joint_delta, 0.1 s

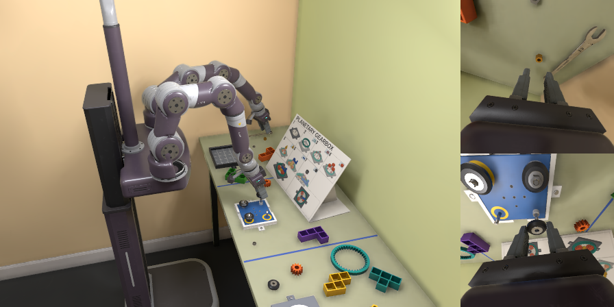R joints -9 14 65 90 2 -11 -1, 423 -129 79, 36 5 -93, -16 99 0, 38. L joints 22 65 18 55 -1 20 0, 617 413 66, 35 14 -93, -37 93 0, 31. Torso joints 774. Base. Camera 27 -1323 1040, 19 83 -52, 97 -23 -2

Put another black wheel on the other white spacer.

R501505502496498497501498 B500500500
